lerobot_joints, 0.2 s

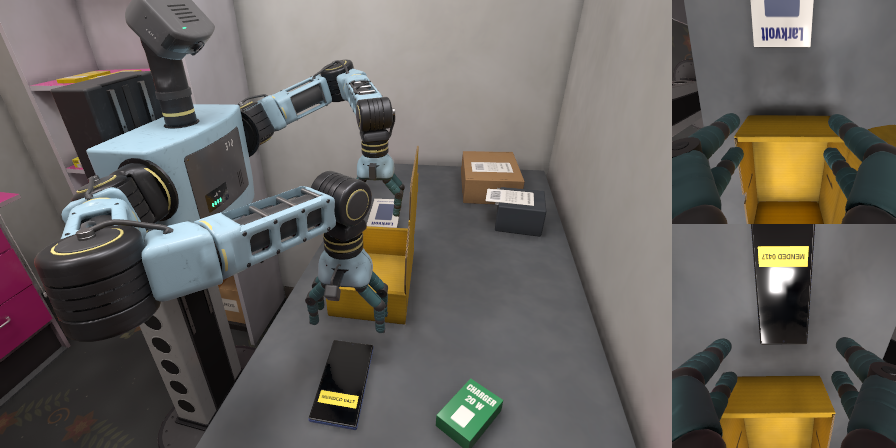R joints 105 51 -102 113 -82 85 57, 434 -179 874, 0 1 -100, -100 -6 0, 96, tips 18 -56 131, 19 56 131, -19 56 131, -19 -56 131. L joints 113 50 -106 118 103 -85 -111, 411 164 899, 1 0 -100, 100 6 1, 81, tips 19 49 131, 19 -48 131, -19 -49 131, -19 49 131. Torso joints 582. Base. Camera 593 -657 1342, -29 82 -50, 95 29 -7
{"right_j1.pos": 104.7, "right_j2.pos": 50.8, "right_j3.pos": -102.3, "right_j4.pos": 112.9, "right_j5.pos": -81.7, "right_j6.pos": 85.5, "right_j7.pos": 57.2, "right_grip.pos": 86, "right_thumb_x.pos": 18.1, "right_thumb_y.pos": -56.3, "right_thumb_z.pos": 131.5, "right_index_x.pos": 18.6, "right_index_y.pos": 55.9, "right_index_z.pos": 131.1, "right_middle_x.pos": -18.6, "right_middle_y.pos": 56.3, "right_middle_z.pos": 131.2, "right_ring_x.pos": -18.6, "right_ring_y.pos": -56.0, "right_ring_z.pos": 131.3, "left_j1.pos": 112.7, "left_j2.pos": 50.0, "left_j3.pos": -105.6, "left_j4.pos": 117.9, "left_j5.pos": 103.2, "left_j6.pos": -85.1, "left_j7.pos": -110.9, "left_grip.pos": 72, "left_thumb_x.pos": 18.6, "left_thumb_y.pos": 48.6, "left_thumb_z.pos": 131.2, "left_index_x.pos": 18.6, "left_index_y.pos": -48.5, "left_index_z.pos": 131.3, "left_middle_x.pos": -18.6, "left_middle_y.pos": -48.9, "left_middle_z.pos": 131.1, "left_ring_x.pos": -18.6, "left_ring_y.pos": 48.6, "left_ring_z.pos": 131.4, "t1.pos": 582.3, "forward.pos": 0.0, "left.pos": 0.0, "turn_left.pos": 0.0}

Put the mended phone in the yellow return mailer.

{"right_j1.pos": 101.4, "right_j2.pos": 58.8, "right_j3.pos": -105.2, "right_j4.pos": 113.7, "right_j5.pos": -86.7, "right_j6.pos": 82.9, "right_j7.pos": 50.3, "right_grip.pos": 86, "right_thumb_x.pos": 18.1, "right_thumb_y.pos": -56.4, "right_thumb_z.pos": 131.5, "right_index_x.pos": 18.6, "right_index_y.pos": 56.1, "right_index_z.pos": 131.0, "right_middle_x.pos": -18.6, "right_middle_y.pos": 56.2, "right_middle_z.pos": 131.2, "right_ring_x.pos": -18.6, "right_ring_y.pos": -56.7, "right_ring_z.pos": 131.0, "left_j1.pos": 112.6, "left_j2.pos": 49.9, "left_j3.pos": -105.6, "left_j4.pos": 117.9, "left_j5.pos": 103.1, "left_j6.pos": -85.1, "left_j7.pos": -110.8, "left_grip.pos": 72, "left_thumb_x.pos": 18.6, "left_thumb_y.pos": 47.7, "left_thumb_z.pos": 131.0, "left_index_x.pos": 18.6, "left_index_y.pos": -48.4, "left_index_z.pos": 131.4, "left_middle_x.pos": -18.6, "left_middle_y.pos": -48.3, "left_middle_z.pos": 131.9, "left_ring_x.pos": -18.6, "left_ring_y.pos": 48.5, "left_ring_z.pos": 131.5, "t1.pos": 582.4, "forward.pos": 0.0, "left.pos": -0.1, "turn_left.pos": 0.0}
